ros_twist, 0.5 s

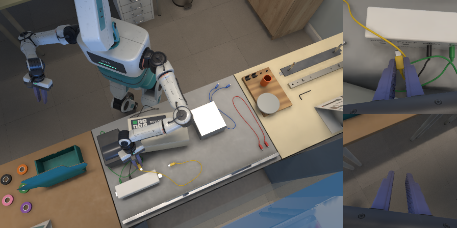R 409 -332 210, 42 -11 -90, 13 -97 18, 24. L 525 304 91, 29 28 -91, 82 -56 9, 16. Base. Camera 624 563 1458, -31 -14 -94, -38 93 -1

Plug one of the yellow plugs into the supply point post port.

right_twist: {linear: {x: 0.000, y: 0.000, z: 0.000}, angular: {x: 0.00, y: 0.00, z: 0.00}}
right_gripper: {position: 0.024}
left_twist: {linear: {x: 0.021, y: -0.012, z: -0.023}, angular: {x: 0.15, y: 0.09, z: -0.32}}
left_gripper: {position: 0.008}
cmd_vel: {linear: {x: 0.000, y: 0.000}, angular: {z: 0.000}}
